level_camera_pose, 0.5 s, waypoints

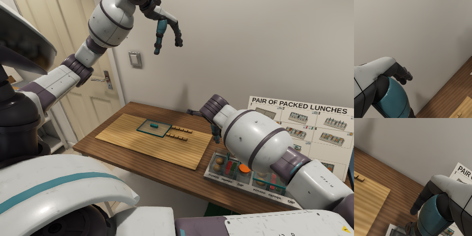R 157 575 672, 3 100 3, 53 -4 85, 9, tips 22 37 153, 23 78 155, 9 55 93. L -50 229 889, 0 100 0, -66 0 -75, 119, tips 22 14 152, 30 -130 154, 6 -130 154. Base. Camera 716, -3 57 82, 100 6 0
R539644418503600503553496585009t500500500i500500500m500500500 L487557472500600500434500425119t500500500i500500500m500500500 B500500500

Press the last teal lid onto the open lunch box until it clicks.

R499644449502600503552496585009m500500499
